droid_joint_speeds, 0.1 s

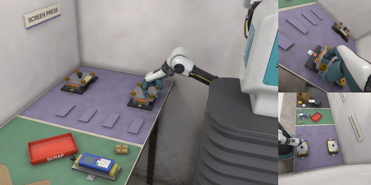R joints -9 13 124 8 -77 8, 387 -273 57, 1 0 -100, 100 -1 1, 29, tips 15 24 124, 24 69 126, 6 68 125, -10 42 59, -22 40 54. Torso joints 406. Base. Camera 197 781 687, 20 -84 -50, -97 -25 4

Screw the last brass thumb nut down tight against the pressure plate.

[0.00, -0.39, 0.06, -0.28, -0.07, -0.21, 0.70, 0.000, 0.000, 0.000, 0.000, 0.000, 0.000, 0.000, 0.007, 0.010, 0.000, 0.000, 0.000, 0.000, 0.000, 0.000, 0.000, 0.000, 0.000, 0.00]
